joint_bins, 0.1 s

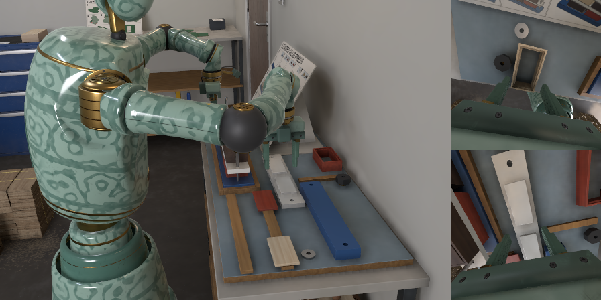R joints 99 34 -86 103 122 -112 16, 518 -136 66, -1 0 -100, 100 -2 -1, 63. L joints 113 73 -102 138 121 -104 94, 382 286 74, 0 1 -100, -6 -100 -1, 63. Torso joints 197. Base. Camera 279 -1198 572, 8 92 -39, 99 -11 -5

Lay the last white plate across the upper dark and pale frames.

128 129 128 129 127 128 128 146 128 128 128 128 128 128 128 146 128 128 128 128
